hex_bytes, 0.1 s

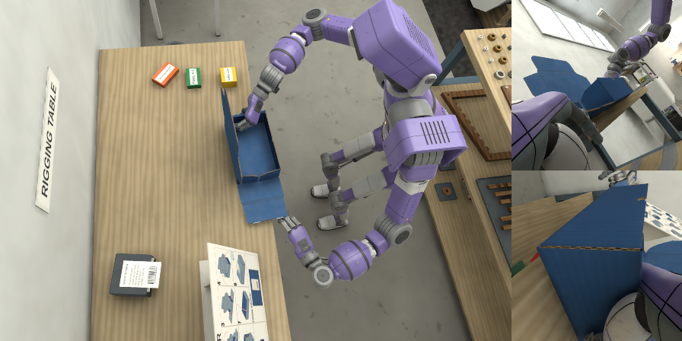R 0 1221 713, -77 64 -7, 13 4 -99, 5, tips 14 35 124, 21 55 124, 4 55 125, -13 56 121. L 201 1296 345, -37 69 62, 34 72 -60, 40, tips 15 -19 124, 21 -75 126, 4 -74 125, -12 -76 122. Base. Camera 2108, 6 92 39, 100 -6 0

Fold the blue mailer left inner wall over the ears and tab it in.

800800800800800800FFF8008008008008008008008008008008008007F77667A381A82889D85A7FF8118008007F48007FD7EE7FF8007E9800800800800
